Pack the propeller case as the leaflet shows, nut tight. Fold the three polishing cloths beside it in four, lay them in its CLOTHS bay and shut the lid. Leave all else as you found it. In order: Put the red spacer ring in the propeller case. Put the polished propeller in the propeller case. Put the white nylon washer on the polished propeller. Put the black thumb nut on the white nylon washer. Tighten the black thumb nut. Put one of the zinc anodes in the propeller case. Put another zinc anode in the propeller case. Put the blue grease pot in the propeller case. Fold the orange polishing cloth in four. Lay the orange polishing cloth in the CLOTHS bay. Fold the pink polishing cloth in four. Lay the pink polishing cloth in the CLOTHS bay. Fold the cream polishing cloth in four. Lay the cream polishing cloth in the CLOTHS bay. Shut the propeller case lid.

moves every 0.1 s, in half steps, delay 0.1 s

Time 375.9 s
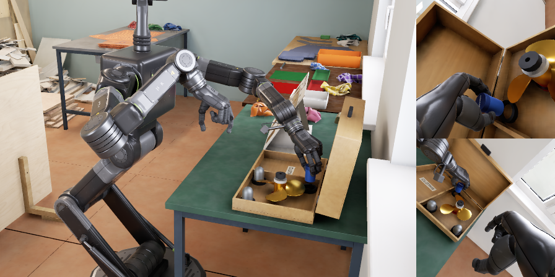C521 R508621579500600500599500485041t515508624i515585626m506543574r490540566l479539560e433612536 L590669610530595492463520591030t515476624i524431625m506431625r490458556l478459552e546617712

L499508503
L499510503
L499510503
L497508503
L499508503
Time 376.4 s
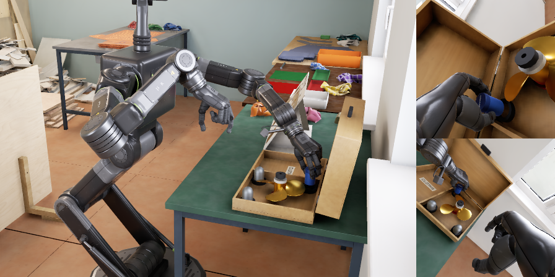C521 R508621579500600500599500485041t515508624i515585626m506543574r490540566l479539560e433612536 L590672610530595492463520591030t515476624i524431625m506431625r490458556l478459552e546619711

L499508503
L499508503
L499508503
L499508503
L499510503
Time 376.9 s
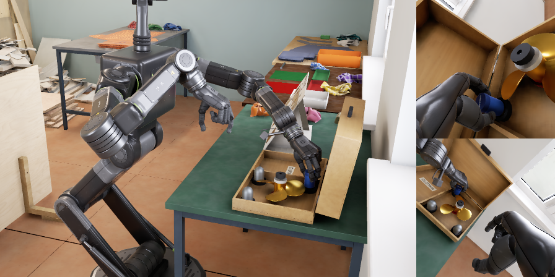C521 R508621579500600500599500485041t515508624i515585626m506543574r490540566l479539560e433612536 L590675610530595492463520591030t515476624i524431625m506431625r490458556l478459552e545621711

L499510503
L499510503
L498508501
L498508501
L499506503
